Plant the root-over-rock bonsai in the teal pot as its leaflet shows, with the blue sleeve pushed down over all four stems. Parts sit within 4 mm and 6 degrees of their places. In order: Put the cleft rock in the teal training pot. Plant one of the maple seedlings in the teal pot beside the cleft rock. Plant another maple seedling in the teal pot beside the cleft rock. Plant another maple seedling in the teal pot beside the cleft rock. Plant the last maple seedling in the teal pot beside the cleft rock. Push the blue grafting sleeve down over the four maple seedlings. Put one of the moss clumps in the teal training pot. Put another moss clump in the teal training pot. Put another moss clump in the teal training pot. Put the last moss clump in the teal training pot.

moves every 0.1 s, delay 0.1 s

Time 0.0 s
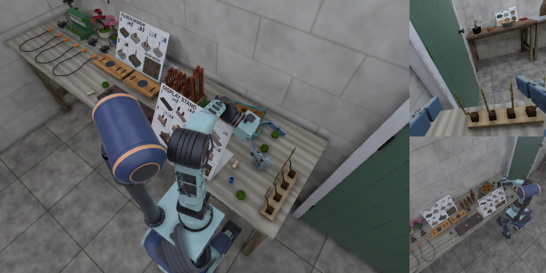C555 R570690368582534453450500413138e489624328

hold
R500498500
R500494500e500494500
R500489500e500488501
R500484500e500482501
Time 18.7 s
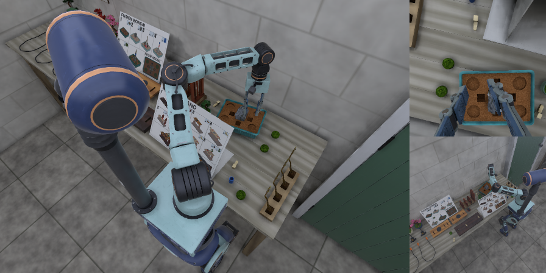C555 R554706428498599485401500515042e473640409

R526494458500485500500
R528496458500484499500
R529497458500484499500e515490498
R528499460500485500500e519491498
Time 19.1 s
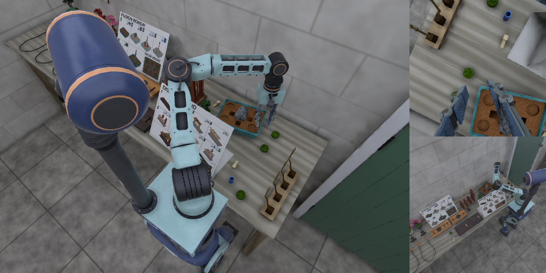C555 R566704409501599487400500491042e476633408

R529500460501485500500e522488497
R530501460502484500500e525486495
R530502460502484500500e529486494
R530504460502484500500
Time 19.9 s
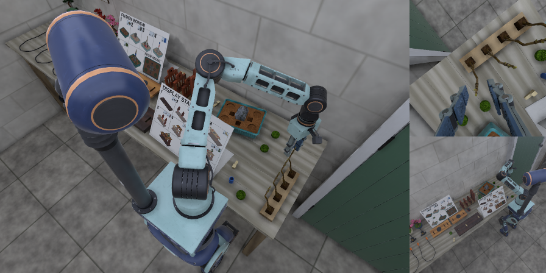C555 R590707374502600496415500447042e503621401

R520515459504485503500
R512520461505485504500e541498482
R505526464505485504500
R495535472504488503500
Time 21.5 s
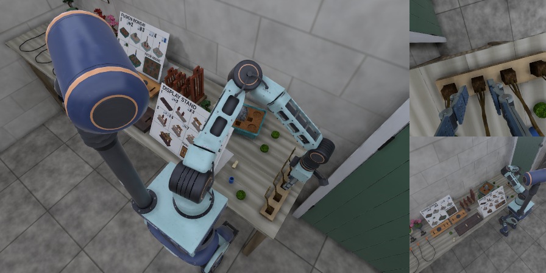C555 R590737353493600505439499421042e530624392

R498514502
R499508501e502508503
hold
hold
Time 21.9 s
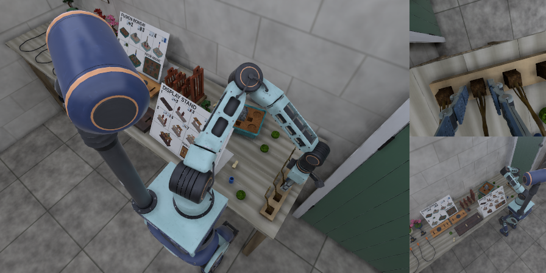C555 R589742354493600504439499421042e531627394

hold
R499500500500500500460
R499500500500500500460
R500500500500500500460
R501500500500500500464
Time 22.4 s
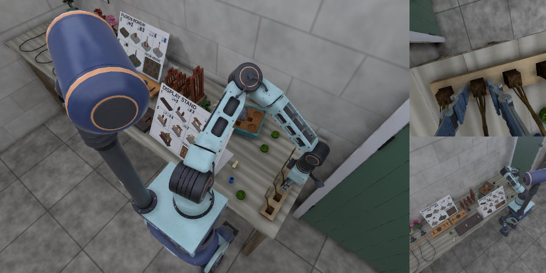C555 R589742354493600504439499421036e531627394

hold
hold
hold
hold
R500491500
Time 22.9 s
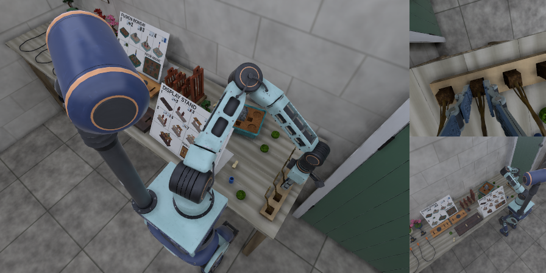C555 R589742354493600504439499421025e531628394

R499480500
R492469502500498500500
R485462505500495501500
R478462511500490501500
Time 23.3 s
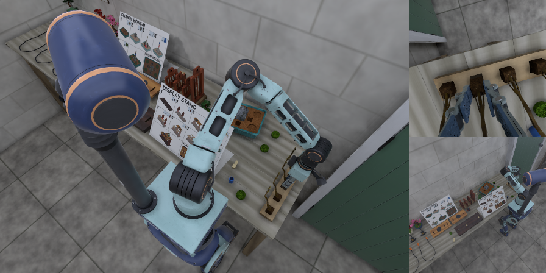C555 R588734354493600504440499420026e527622393

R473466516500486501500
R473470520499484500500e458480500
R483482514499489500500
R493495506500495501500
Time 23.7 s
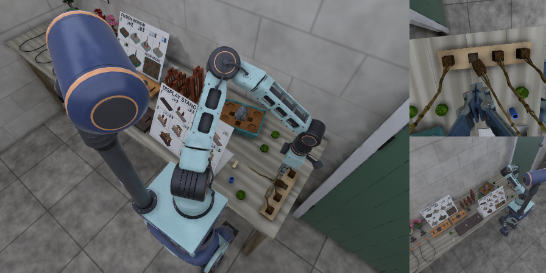C555 R577718361493600503455500410000e510611392

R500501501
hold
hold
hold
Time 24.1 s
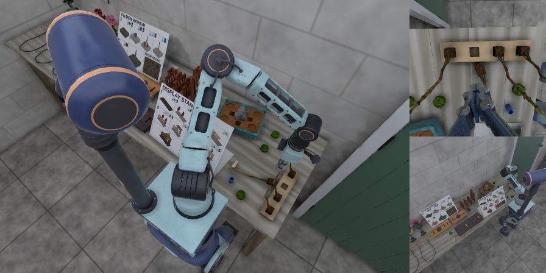C555 R575717362492600503459499409000e508610392

hold
R492505502500500500540
R483511504500500500540
R476519505500498499540
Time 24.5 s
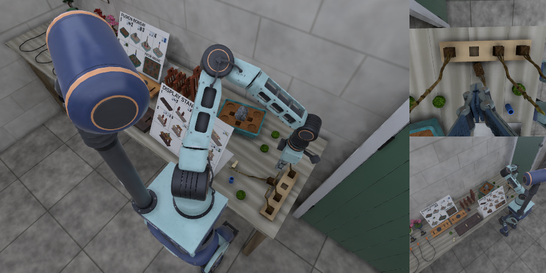C555 R574718362492600503459499409000e507610392

R474524505499496498538
R480523504497495494500
R489519502495494488500
R496514500494495485500
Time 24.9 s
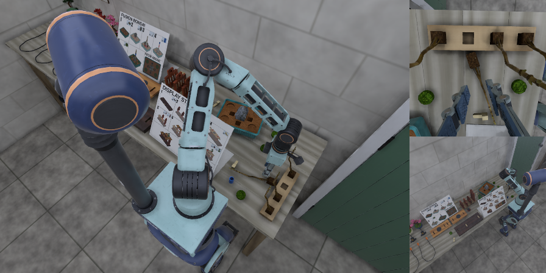C555 R564727365497600500464499407041e499610394

R499509499494497483500
R500506499494498482500e457510506
R500505499494498482500e457513506
R501505500494498484500e464513503
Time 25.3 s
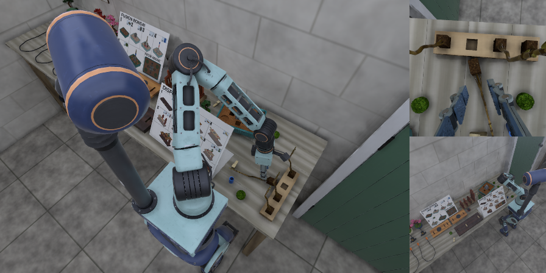C555 R563732365521597492469499405042e482613397

R502505499495499486500e471513503
R504507499497499491500
R505509498499500496500
R504507499500500498500
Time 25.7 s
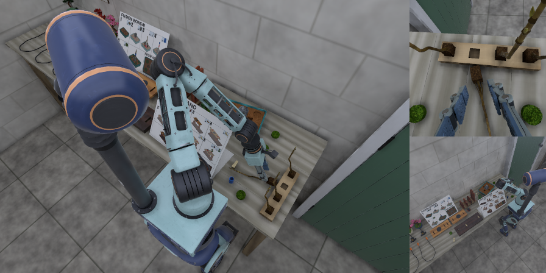C555 R564735364541590486471498404042e470619399

hold
hold
hold
R501506500500501498500
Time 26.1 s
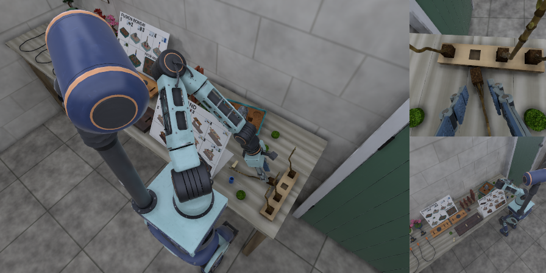C555 R565736364542589486471498404042e471621400

R502512500499502496500
R505515500499502496500
R507516499500501497500
R508516498
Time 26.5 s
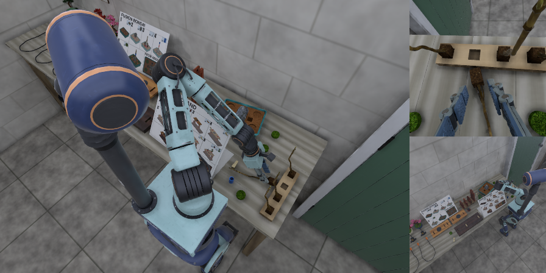C555 R566741364546587484469499405042e470627404

R507512498
R504507498
hold
hold
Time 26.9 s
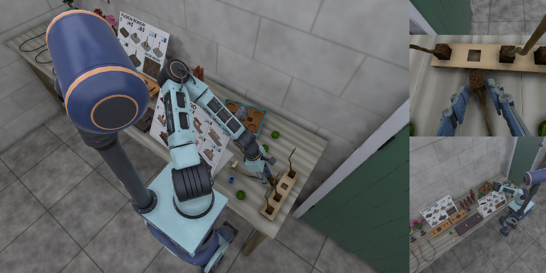C555 R569746363547587484468499405042e472636408

hold
R500500501500500499460
R500500500500500499460
R499500500500500500461
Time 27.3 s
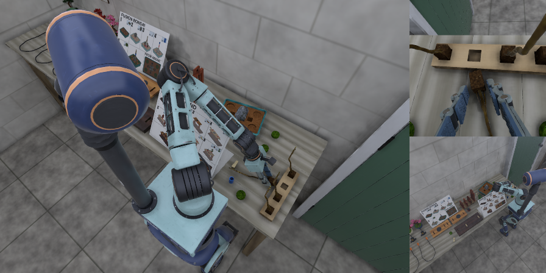C555 R569746363547587484468500405035e471636408

R500500500
hold
hold
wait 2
R500491500
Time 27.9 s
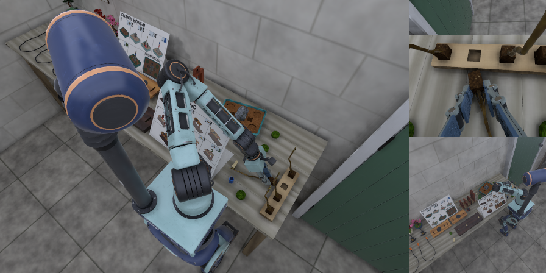C555 R569746363547587484468499405025e471636408

R500481501e500473489
R499473508501500502500e503456479
R499471517502500505500e505452474
R500474526503501510500e508465480
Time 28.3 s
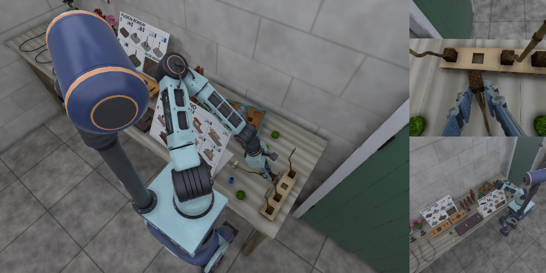C555 R569737366545588485469500405025e472625403

R500480532505502515500e511484492
R499484534505502518500
R499487535506501518500
R500489536507501518500
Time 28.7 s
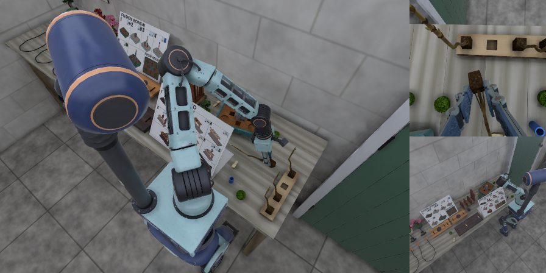C555 R569728379524597491466499406025e476615398

R500491536507501518500
R500492537507501518500
R499493537508501518500
R500493538508501518500
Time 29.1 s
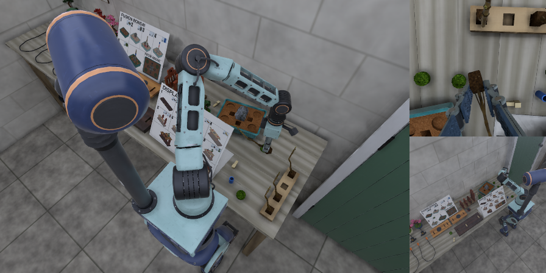C555 R569724395498600500465499406025e490614398

R501494538508502518500
R500496538508502518500
R500497538509501518500
R500497539509501518500e540520500
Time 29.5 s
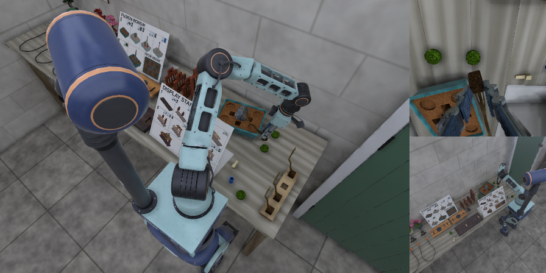C555 R569721411472596510462499407025e507617398

R501499539509502518500
R500501540509502518500
R499503539509502517500
R496506539508502515500
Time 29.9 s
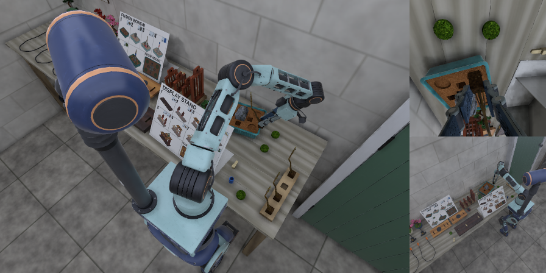C555 R570720427449583521461499408025e524627397

R492509539507502513500
R487512529505501508500
R485512516
R489507508
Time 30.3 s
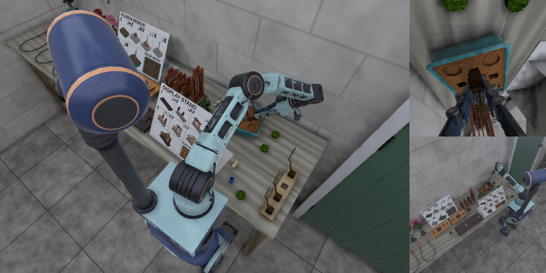C555 R566724441437573527460499409025e534637397

hold
hold
hold
hold
R498502501
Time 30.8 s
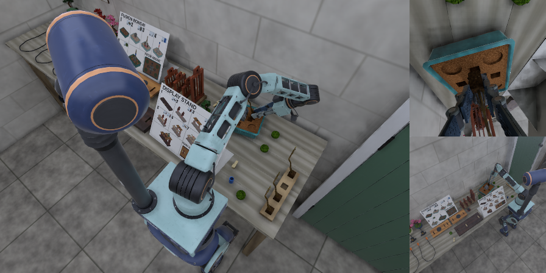C555 R565725442438573528459500409025e532638398

R496503502
R495503502
R495503502499500500500
R496503502
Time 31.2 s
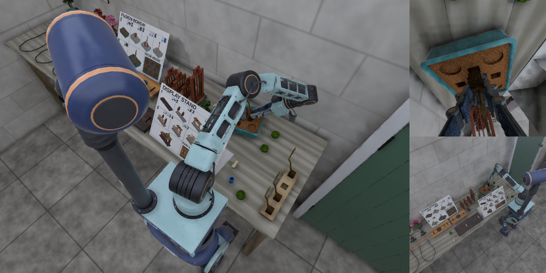C555 R563727443438573528459500409025e531638398

R496503502
R498504501
R499505501
R500506500
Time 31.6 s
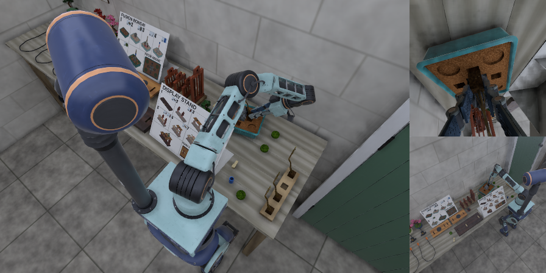C555 R562728444438573527459499409025e531638399

R500506500
R501506500
R501505500
R500505500
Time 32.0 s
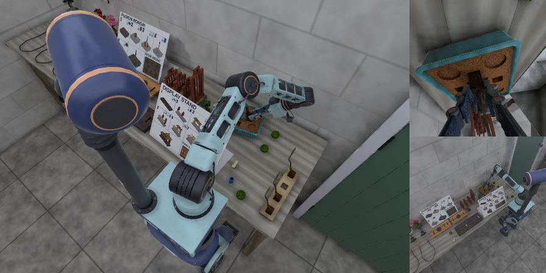C555 R562731444438573527459499409025e531640399

R500506500
R500506500
R500506500
R500505500
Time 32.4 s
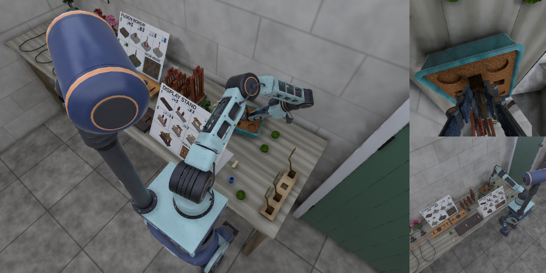C555 R562733444438573528459499409025e532641399

R500505500
R500505500
R500506500
R500506500
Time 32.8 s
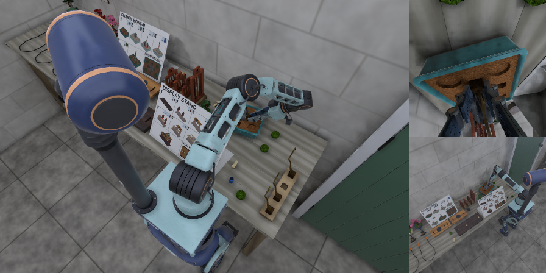C555 R562736444438573528459499409025e532643400

R500506500
R500505500
R500500500
hold
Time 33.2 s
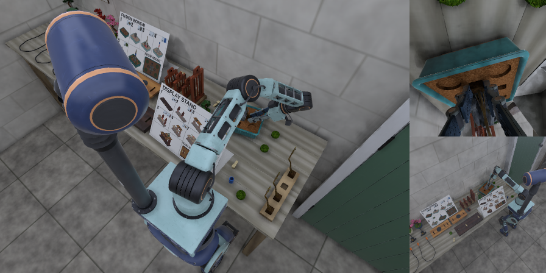C555 R562736444437573528459500409025e533644400

hold
hold
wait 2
R500500500500500500516
hold
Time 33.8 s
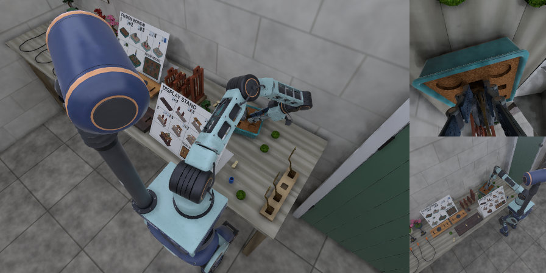C555 R562736444438573528459500409025e532643400

hold
R500501500
hold
hold
R506494497
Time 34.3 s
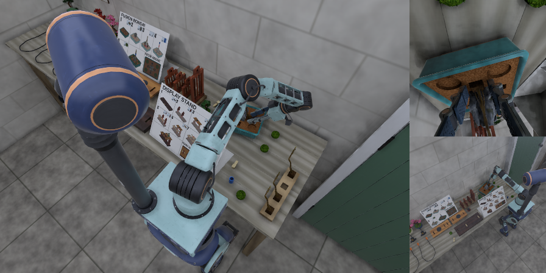C555 R562736444438573528459500409041e532643400

R513487494
R521480488
R527476481
R531477473500502500500
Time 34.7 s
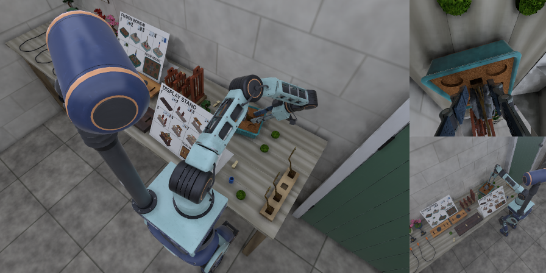C555 R567731441438573528459500409041e535642397

R533480465500504500500
R534484460499504499500
R533487458499504498500
R532489456498504497500
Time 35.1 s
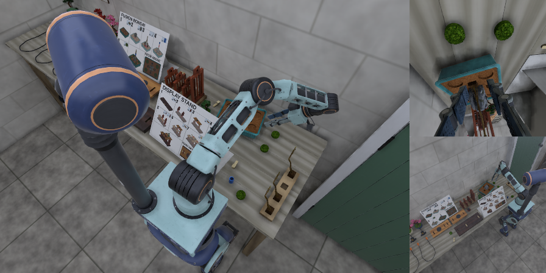C555 R581722426440574530455500411041e543638390

R531492454497504496500
R529494454496505494500
R527497453495505492500
R524499453494504489500e499490496
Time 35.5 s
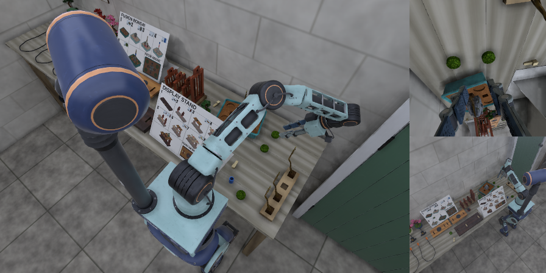C555 R594719406447579531449499414041e549634383

R521502453492503488500
R517505457490503486500
R514507459489503485500
R510508463489503485500
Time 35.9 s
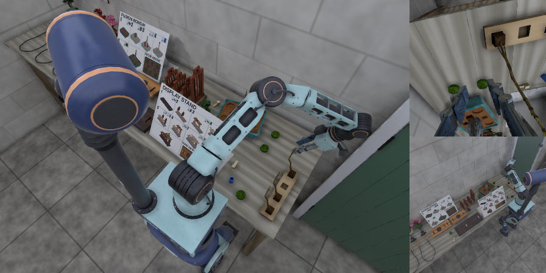C555 R604720386464590525443500418041e547629382

R507511466489503485500
R503517467489502486500
R499521471490501488500
R496522483493501492500
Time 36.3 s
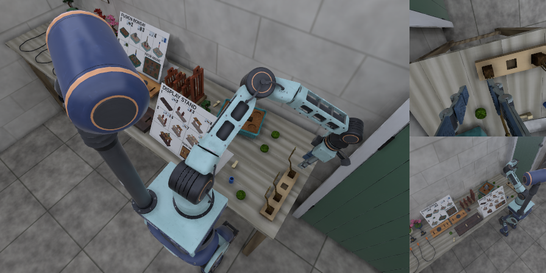C555 R607724370485598512440500420041e539626387

R495519496
R496512501
hold
hold
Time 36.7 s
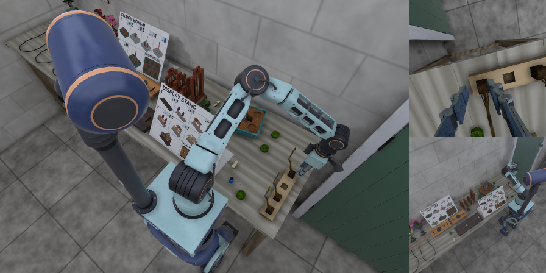C555 R605732366492599506439500421041e536628391

hold
R494504502
R488509503e493504507
R488514503
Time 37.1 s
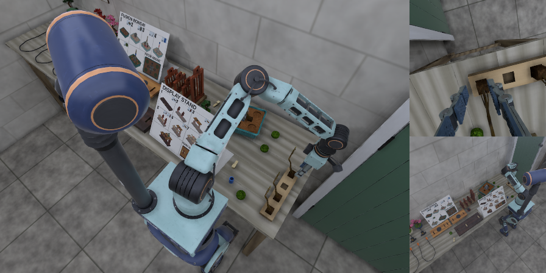C555 R604733366491599506439499421041e535628391

R493517502500500501500
R496517502500500501500
R497514502
R498508501
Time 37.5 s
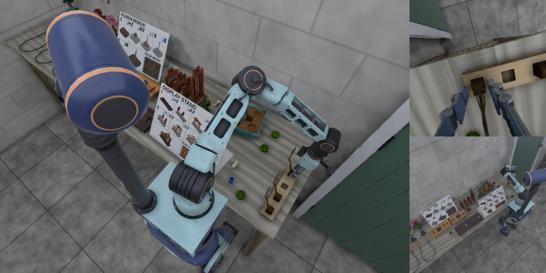C555 R600740367491599506439499421041e534631393

hold
hold
R500500500500500500460
hold
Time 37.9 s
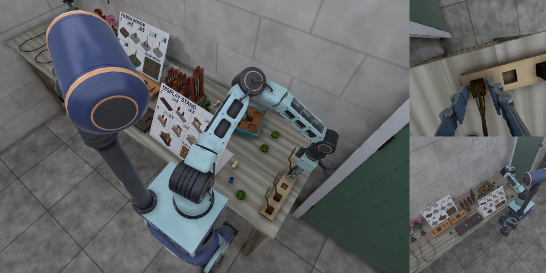C555 R600742367491599506439499421041e534632394

hold
hold
hold
hold
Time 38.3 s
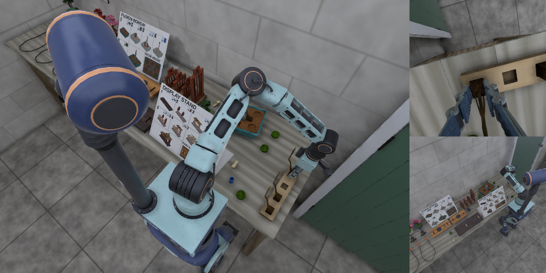C555 R600742367491599506439499421025e534632394

hold
hold
R500491501
R500480501
R500470500500499500500
